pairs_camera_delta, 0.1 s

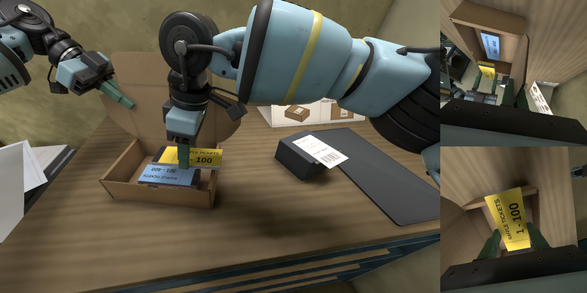R -71 15 351, -16 75 64, -12 63 -77, 55. L -225 -109 394, 70 59 39, 12 -64 76, 3. Base. Head -1 40. Camera 353, 0 -77 -64

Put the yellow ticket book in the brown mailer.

R: position x=-47 y=+11 z=+18 rotation rx=+0.4 ry=+0.2 rz=+0.4 grip=-10 | L: position x=+0 y=+0 z=+0 rotation rx=+0.0 ry=+0.1 rz=-0.1 grip=-3 | base forward=+0 left=+0 turn_left=+0.0 | head pan=+0.0 tilt=-0.1
